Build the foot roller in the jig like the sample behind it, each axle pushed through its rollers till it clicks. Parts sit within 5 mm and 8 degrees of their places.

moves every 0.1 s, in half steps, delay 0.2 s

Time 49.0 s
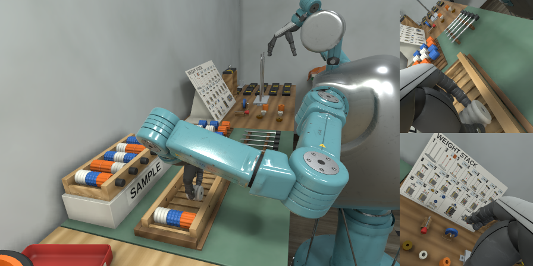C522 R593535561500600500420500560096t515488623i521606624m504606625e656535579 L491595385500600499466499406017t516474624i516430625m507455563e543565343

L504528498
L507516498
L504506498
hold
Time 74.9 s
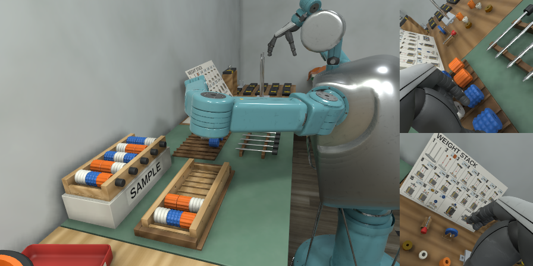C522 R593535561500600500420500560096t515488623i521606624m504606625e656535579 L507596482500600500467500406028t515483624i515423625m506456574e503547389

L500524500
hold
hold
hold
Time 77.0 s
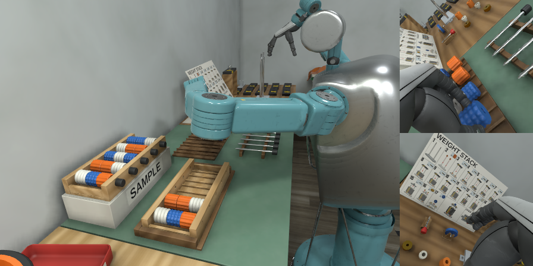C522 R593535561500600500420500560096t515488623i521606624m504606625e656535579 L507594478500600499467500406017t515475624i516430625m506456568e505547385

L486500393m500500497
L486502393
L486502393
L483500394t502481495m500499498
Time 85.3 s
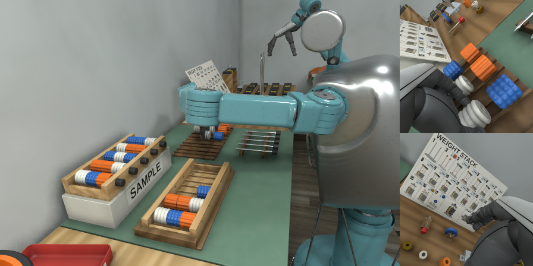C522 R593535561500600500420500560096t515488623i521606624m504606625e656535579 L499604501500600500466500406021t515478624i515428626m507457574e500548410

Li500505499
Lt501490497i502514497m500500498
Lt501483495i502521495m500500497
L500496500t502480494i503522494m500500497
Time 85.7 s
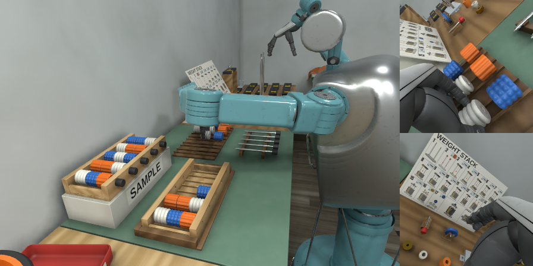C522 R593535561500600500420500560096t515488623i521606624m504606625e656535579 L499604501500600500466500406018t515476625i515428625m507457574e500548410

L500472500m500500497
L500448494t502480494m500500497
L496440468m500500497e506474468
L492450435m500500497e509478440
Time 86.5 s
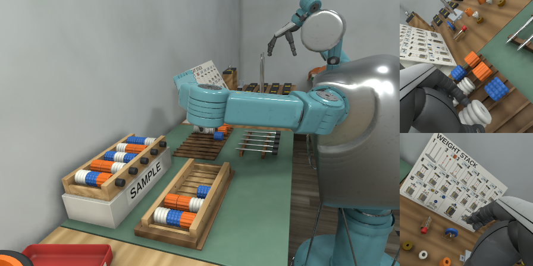C522 R593535561500600500420500560096t515488623i521606624m504606625e656535579 L497591486499600500466500406016t515474624i516430625m507456566e502544398

L487500389m500499498
L487500389
L485500388
L485500388
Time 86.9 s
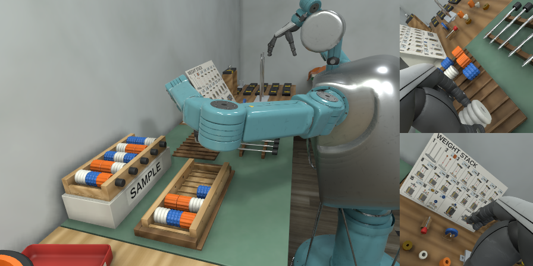C522 R593535561500600500420500560096t515488623i521606624m504606625e656535579 L495591465500600501466501406016t515474624i516430625m507456564e508549377

L485500388
L485502391
L484500389
L485500388
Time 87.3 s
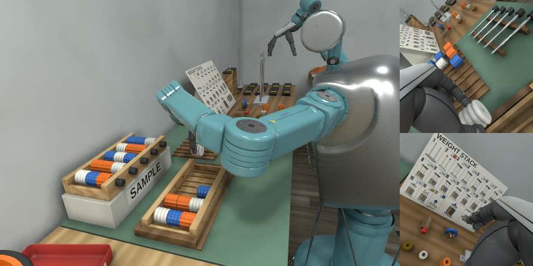C522 R593535561500600500420500560096t515488623i521606624m504606625e656535579 L492591440500600501466501406017t515474624i516430625m507455563e519555361

L485500388
Re500498500 L486502393499500502500e539524473
L488506412
L490512434
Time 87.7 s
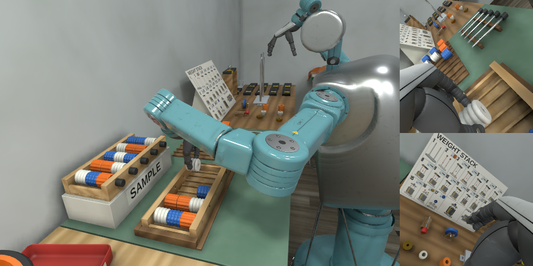C522 R593535561500600500420500560096t515488623i521606624m504606625e656535579 L489591413500600501466501406017t515474624i516430625m507455563e530559351

L493510465
hold
L500500500
hold
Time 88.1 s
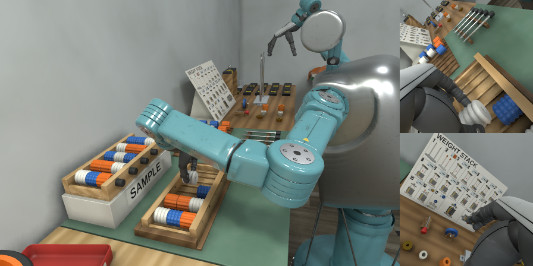C522 R593535561500600500420500560096t515488623i521606624m504606625e656535579 L487593402500600501466501406017t515474624i516430625m507455563e535563348

L500502500
L500512500
L500526500
L501536498
L501538498
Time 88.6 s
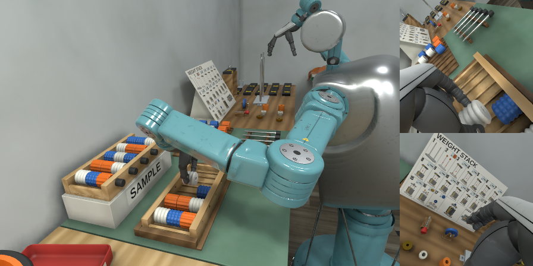C522 R593535561500600500420500560096t515488623i521606624m504606625e656535579 L487594402500600500466500406017t515474624i516430625m507455563e535563347

L501530498500498500500
L503520500
L506512500
L507508498
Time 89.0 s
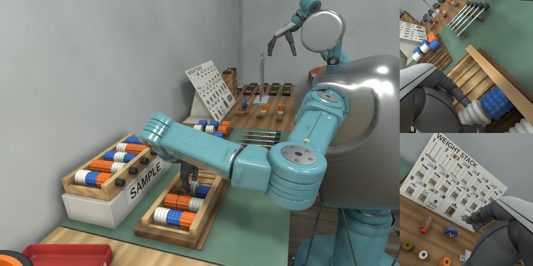C522 R593535561500600500420500560096t515488623i521606624m504606625e656535579 L487601401500600500466500406017t515474624i516430625m507455563e536563347

hold
hold
hold
Lt501490498i501511498
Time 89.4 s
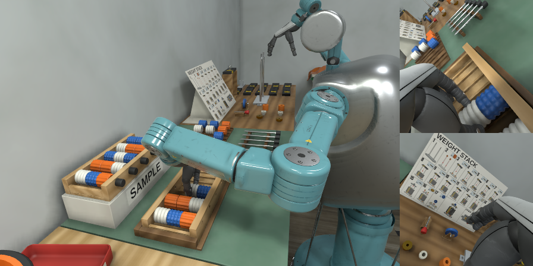C522 R593535561500600500420500560096t515488623i521606624m504606625e656535579 L488603401500600500467500406017t515475624i515429625m507455563e538564346

Lt501500500i500501500
Lt500501500i500499500
Lt500501500i500499500
Lt500502500i500498500
Lt500502500i500498500
Lt500506500i500495500m500501504
Lm500500506
Li500498500m500500506
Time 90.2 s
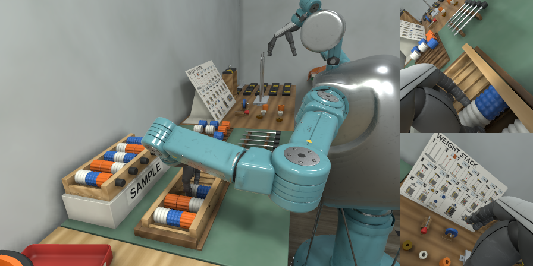C522 R593535561500600500420500560096t515488623i521606624m504606625e656535579 L488603401500600500466500406022t515478624i515426626m507455563e538564346

Lm500500506
L500490500m500501505
L500468500
L503456515m500500502
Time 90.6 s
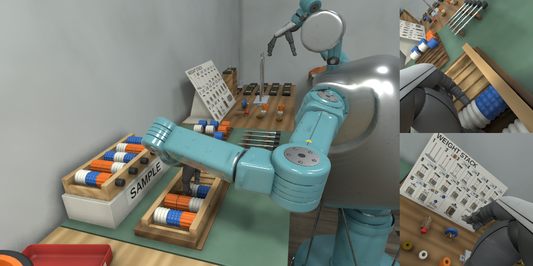C522 R593535561500600500420500560096t515488623i521606624m504606625e656535579 L488603401500600500467500406028t515482624i515423626m507456571e538564346

L511456543
L519466571
L523484590
L525498597
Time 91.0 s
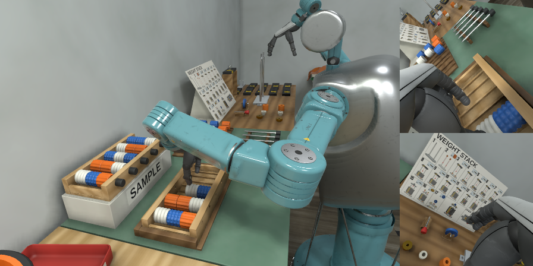C522 R593535561500600500420500560096t515488623i521606624m504606625e656535579 L490594407500600500467500406028t515483624i515423626m507456574e536563347

L525500600
L525500600
L525502600
L527500601
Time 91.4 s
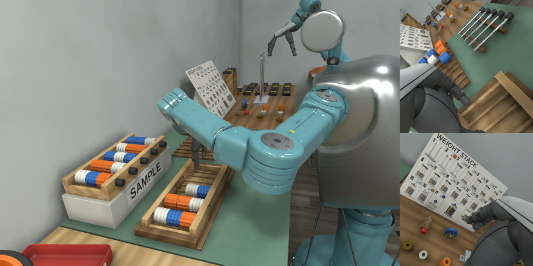C522 R593535561500600500420500560096t515488623i521606624m504606625e656535579 L495593428500600500466500406028t515483624i515423626m507456574e528559352

L527500601e449474551
L525500600e451472561
L524500599500500500500e453470565
L525502600e455472572
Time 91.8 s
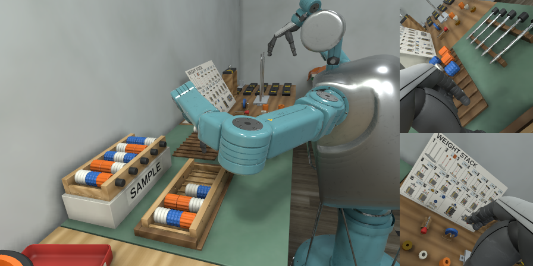C522 R593534561500600500420500560096t515488623i521606624m504606625e656535579 L501593450500600500466500406028t515483624i515423626m507456574e518554362

L525500600e458472580
L527500599e464474582
L525500600e469478586
L523500593e476480584
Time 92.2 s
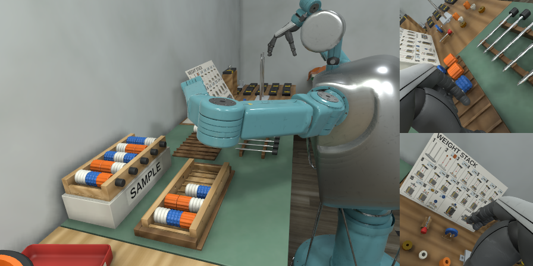C522 R593535561500600500420500560096t515488623i521606624m504606625e656535579 L506594472500600499466499406028t515483624i515423626m507456574e508548378

L523500585e482484579
L517500570e490486565
L511500549
L506500526
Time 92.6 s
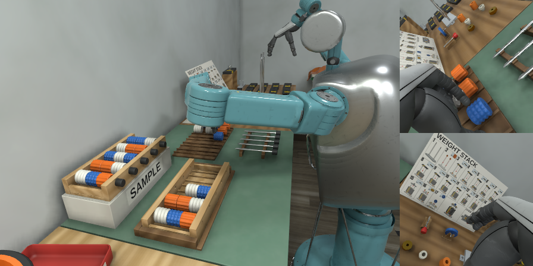C522 R593535561500600500420500560096t515488623i521606624m504606625e656535579 L511594492500600499466499406028t515483624i515423626m507456574e502543397

L502500510
hold
hold
hold
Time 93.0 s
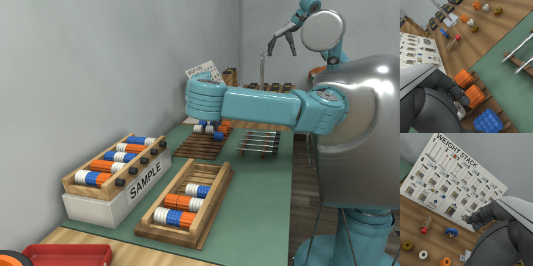C522 R593535561500600500420500560096t515488623i521606624m504606625e656534579 L513594497500600499466500406028t515483624i515423626m507456574e501542404

L500522500
L501542498
L501548498
L500542500
L500526500
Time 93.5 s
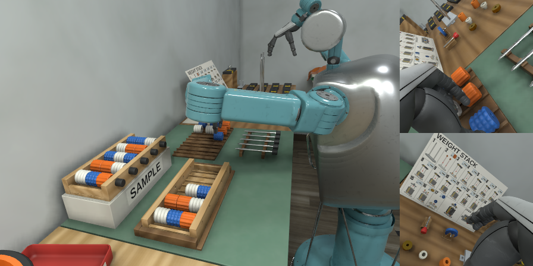C522 R593535561500600500420500560096t515488623i521606624m504606625e656534579 L513598497500600500466500406028t515483624i515423626m507456574e501544404

hold
hold
hold
hold
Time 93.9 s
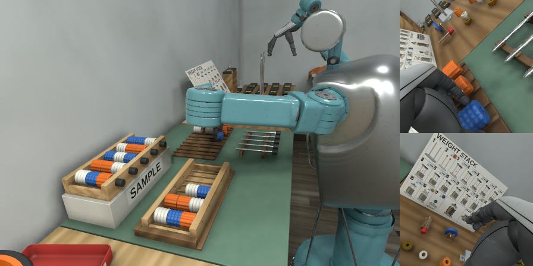C522 R593535561500600500420500560096t515488623i521606624m504606625e656534579 L513604497500600500466500406028t515483624i515423626m507456574e500547404

Lt500497500i500503500
Lt500495500i500505500
Li500506500
Lt500496500i500506500
Lt500496500i500501500
Lt500496500
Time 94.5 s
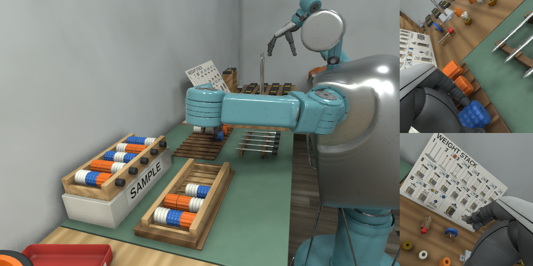C522 R593535561500600500420500560096t515488623i521606624m504606625e656534579 L513604497500600500466500406021t515478624i515427626m507456574e500547404

Lt500496500
Lt501495499i501511498
Lt501488497i502519496m500500497
Lt502481494i503524493
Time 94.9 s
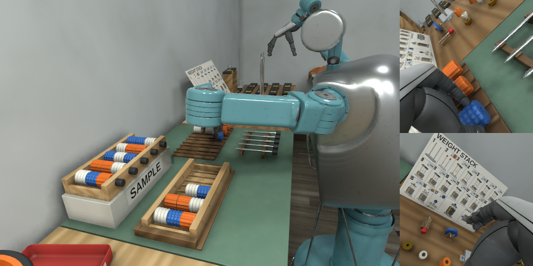C522 R593535561500600500420500560096t515488623i521606624m504606625e656534579 L513604497500600500466500406019t515476625i515427626m507456574e500547404

L500496500m500500497
L500474500t502480494i503523493m500500497
L498450496502502501500m500500497e505476491
L489440470m500500497
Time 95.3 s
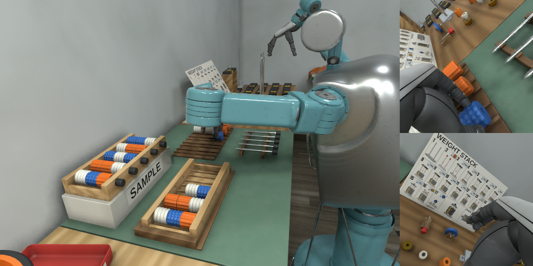C522 R593535561500600500420500560096t515488623i521606624m504606625e656534579 L513603497500600500466500406017t515475624i515431625m507456571e500547404

L479446441502500501500
L470468417500500503500t501479494i503521494m500500497
L465490402500500503500
L465498397502500504500e530522405
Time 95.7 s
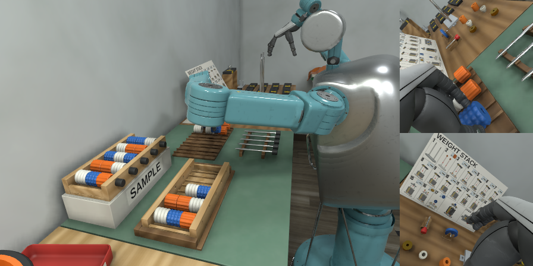C522 R593535561500600500420500560096t515488623i521606624m504606625e656535579 L510591488499600501466501406017t515475624i515431625m507456567e502543397

L465500397502500504500m500499497e537522410
L465500397502500504500e540524419
L463500398499500504500
L465500397499500504500
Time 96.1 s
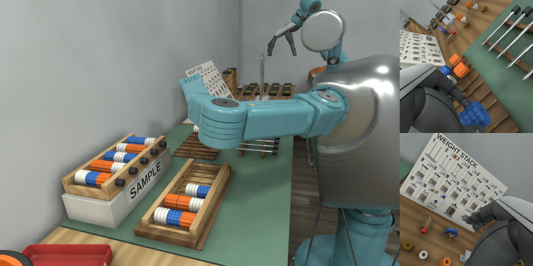C522 R593535561500600500420500560096t515488623i521606624m504606625e656535579 L502591466496600503466501406017t515475624i515431625m507456564e509548376

L465500397500500503500
L463500398500500503500
L462500397500500506500
L462500397
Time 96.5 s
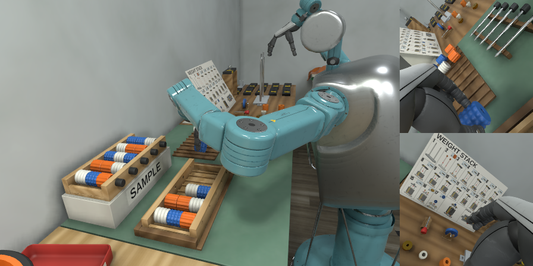C522 R593534561500600500420500560096t515488623i521606624m504606625e656535579 L494591443493600504466501406017t515475624i515431625m507455563e519554361

L465500397499500504500
L463498398499500504500
L463500401502500504500
L470506417500500503500
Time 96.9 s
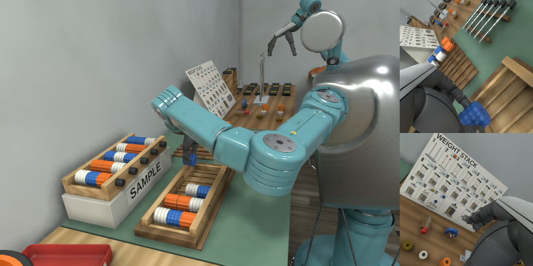C522 R593535561500600500420500560096t515488623i521606624m504606625e656535579 L486591421489599504466501406017t515475624i515431625m507455563e529559352

Re500498500 L478510439e512512492
L487506468499500502500
L495502490
hold
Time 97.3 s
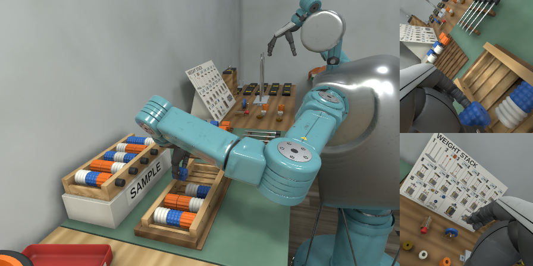C522 R593535561500600500420500560096t515488623i521606624m504606625e656535579 L480592405488599506466501406017t515475624i515431625m507455563e534562348

hold
L500500500499500502500
hold
L500502500
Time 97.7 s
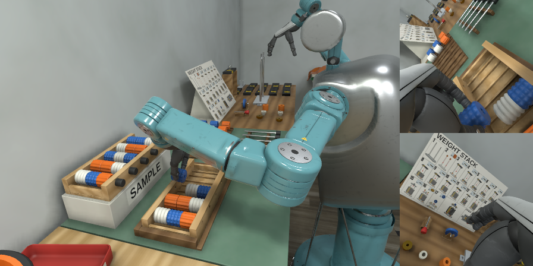C522 R593535561500600500420500560096t515488623i521606624m504606625e656535579 L480592404487599505466501406017t515475624i515431625m507455563e534562348

L502508501
L506514500
L507514498
L507512498
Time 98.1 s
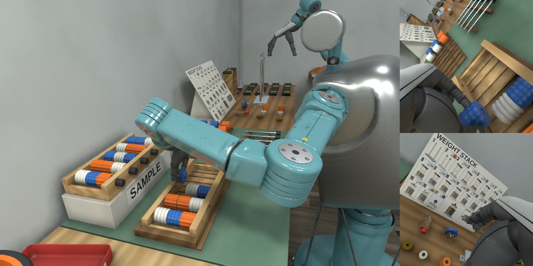C522 R593535561500600500420500560096t515488623i521606624m504606625e656535579 L481593404487599505466500406017t515475624i515431625m507455563e534563348

L503512500500500497500
L497514500496500492500
L493520502494500485500
L493526502494500482500
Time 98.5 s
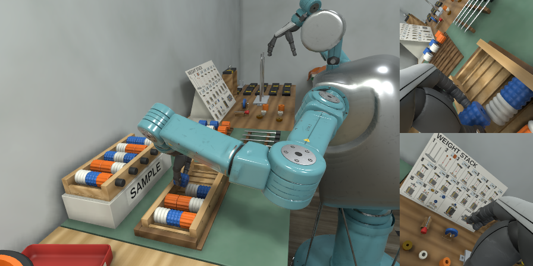C522 R593535561500600500420500560096t515488623i521606624m504606625e656535579 L482596404487599505466500406017t515475624i515431625m507455563e536563347

L493528502496500486500
L496524502496500492500
L499518502
L500512500
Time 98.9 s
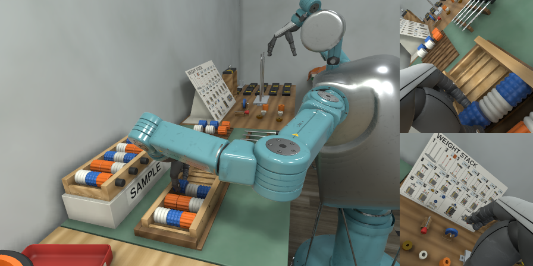C522 R593535561500600500420500560096t515488623i521606624m504606625e656535579 L481601404499600501466501406017t514475624i515431625m507455563e531561350

hold
hold
Lt502484496i502516496
Lt501495499i501506499
Lt500501500i500499500
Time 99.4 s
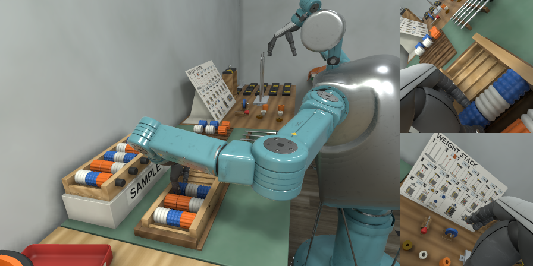C522 R593535561500600500420500560096t515488623i521606624m504606625e656535579 L480604404500600500466500406017t514475624i515431625m507455563e530561350

Lt500501500i500499500
Lt500502500i500499500
Lt500502500i500499500
Lt500506500i500495500m500500502
Li500494499m500501506
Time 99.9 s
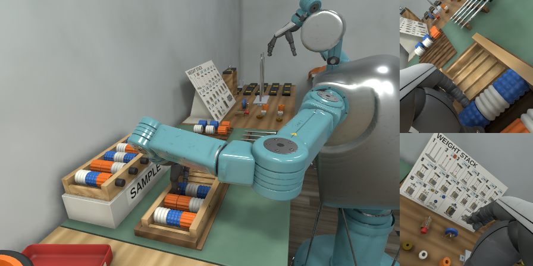C522 R593535561500600500420500560096t515488623i521606624m504606625e656535579 L480604404500600500466500406020t514477624i515428626m507455563e531561350

Li500496499
Li500499500m499500506
L499496502t501501500m499500506
L499478502
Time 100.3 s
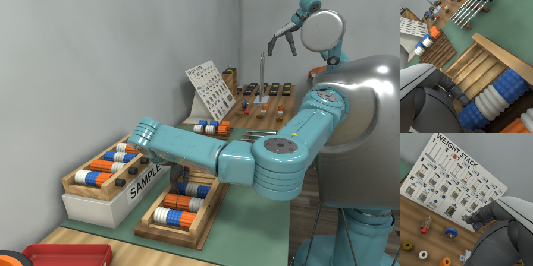C522 R593535561500600500420500560096t515488623i521606624m504606625e656535579 L480604404500600500466500406028t514482624i515423625m507456568e531561350

L502458504
L511452530m500500501
L522460561
L530476586
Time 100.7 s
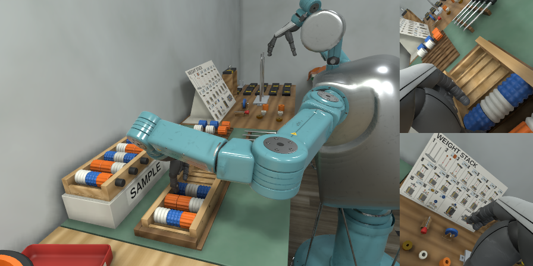C522 R593535561500600500420500560096t515488623i521606624m504606625e656535579 L480600404500600500466500406028t515483624i515423626m506456573e530560351

L534492597m500500501
L535500601
L537502602
L537500602
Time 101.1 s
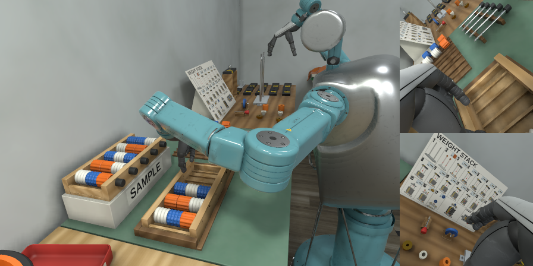C522 R593535561500600500420500560096t515488623i521606624m504606625e656535579 L486593421500600500466500406028t515483624i515423626m506457574e526558354

L535500601
L535500601e459476549
L535502601500500500500e459470552
L535500601
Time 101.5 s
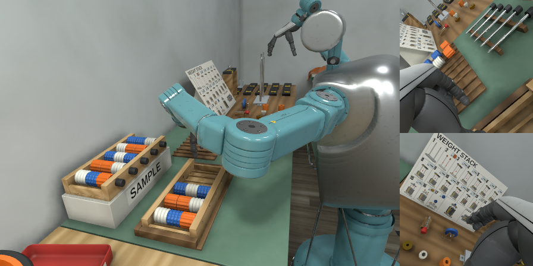C522 R593535561500600500420500560096t515488623i521606624m504606625e656535579 L494593443500600500466500406028t515483624i515423626m506457574e518555362

L535500601
L535500601
L537500599
L535500601e472474589
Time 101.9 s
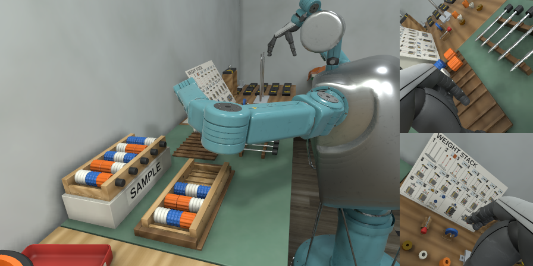C522 R593535561500600500420500560096t515488623i521606624m504606625e656535579 L502594465500600499466499406028t515483624i515423626m506457574e509549376

L535500601e479468590
L535500601
L534500599
L532500590
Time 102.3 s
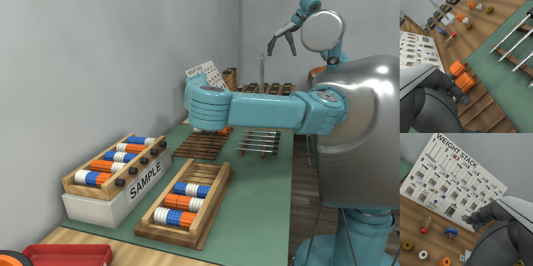C522 R593534561500600500420500560096t515488623i521606624m504606625e656535579 L508594485500600499466499406028t515483624i515423626m506457574e503543395

L526500574
L519500555
L513500537e505492538
L507500519
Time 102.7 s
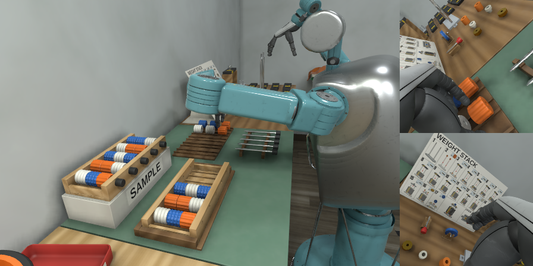C522 R593535561500600500420500560096t515488623i521606624m504606625e656535579 L516594505500600499466499406028t515483624i515423626m506457574e501541414

hold
hold
hold
hold
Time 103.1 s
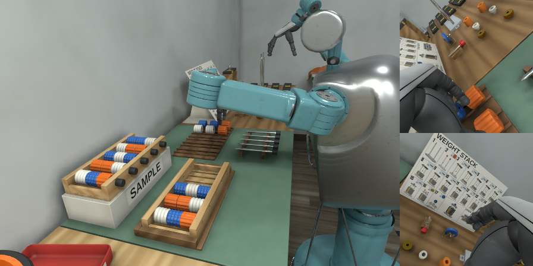C522 R593535561500600500420500560096t515488623i521606624m504606625e656535579 L518594512500600500466500406028t515483624i515423626m506457574e502540419

L498520499500498500500
L500542497
L500548497
L500540500
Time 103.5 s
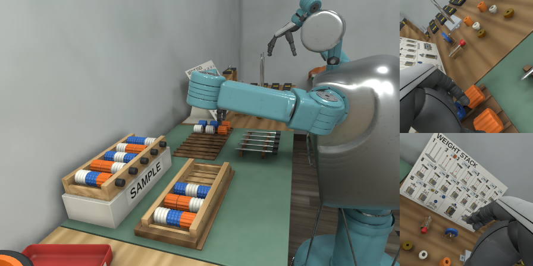C522 R593535561500600500420500560096t515488623i521606624m504606625e656535579 L518595512500600500466500406028t515483624i515423626m506457574e502540419

L500524500
L500510500
hold
hold
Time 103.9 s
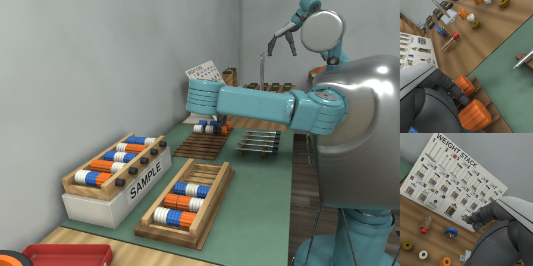C522 R593535561500600500420500560096t515488623i521606624m504606625e656535579 L518604512500600500467500406028t515483624i515423626m506457574e501544419

Lt500498500i500503500
Lt500495500i500506500
hold
Lt500496500i500506500
Lt500497500i500501500
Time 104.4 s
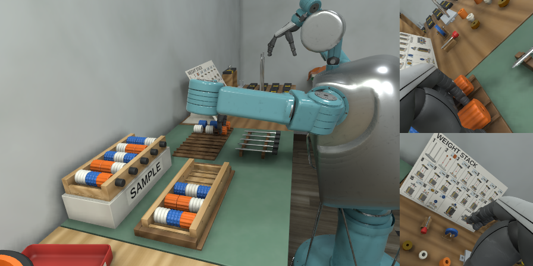C522 R593535561500600500420500560096t515488623i521606624m504606625e656535579 L518604512500600500467500406026t515481624i515425626m506457574e501544419

Lt500497500
Lt500497500
Lt500496500
hold
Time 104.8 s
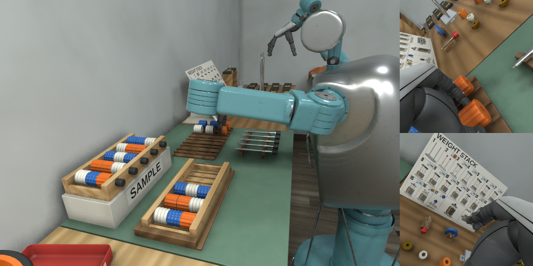C522 R593535561500600500420500560096t515488623i521606624m504606625e656535579 L518604512500600500467500406020t515477624i515427626m506457574e501544419

Lt499500500i500503499
Lt500493498i501511498m500500498
Lt501485496i502518496m500500497
L500496500t502480494i503522494m500500497
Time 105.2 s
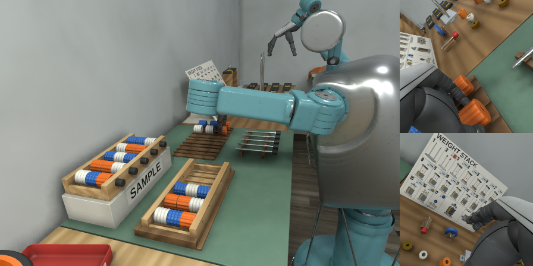C522 R593535561500600500420500560096t515488623i521606624m504606625e656535579 L518604512500600500467500406019t515475624i515427625m506457574e501544419

L500472500m500500497e504480498
L500446494t502480494m500500497
L494440466m500500497
L487450434m500500497
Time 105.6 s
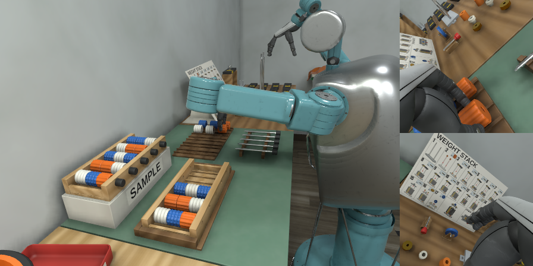C522 R593535561500600500420500560096t515488623i521606624m504606625e656535579 L518600512500600500467500406016t515474624i515429625m506456570e501543419

L483470409
L481490395m500500497e508506394
L480498391
L479500388m500500497
